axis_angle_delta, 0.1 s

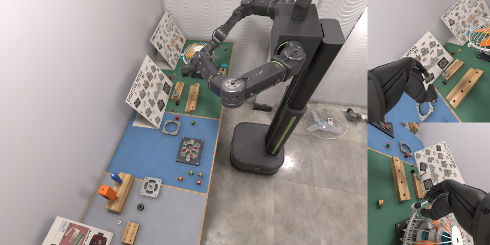R 498 -135 208, 17 -10 -98, 75 66 6, 22, tips 13 22 104, 20 56 105, 5 57 105, -8 34 55, -18 33 50. L 543 127 310, -3 -14 -99, -97 25 0, 12, tips 14 -22 90, 15 -56 92, 5 -37 62, -8 -34 55, -18 -34 49. Base. Camera 303 985 1127, 20 -54 -82, -97 -22 -9

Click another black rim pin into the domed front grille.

right position: -1.7 -2.9 3.7; rotation: -0.13 0.32 -0.94 0.3; gripper: 2.5; thumb: 0.0 -0.2 0.0; index: 0.0 0.2 0.0; middle: 0.0 0.2 0.0; ring: 0.0 0.0 -0.1; little: 0.1 -0.1 0.0
left position: 0.0 0.0 0.0; gripper: 1.1; thumb: 0.0 0.0 0.0; index: 0.0 0.0 0.0; middle: 0.0 0.0 0.0; ring: 0.0 0.0 0.0; little: 0.0 0.0 0.0
base: 0.0 0.0 0.0
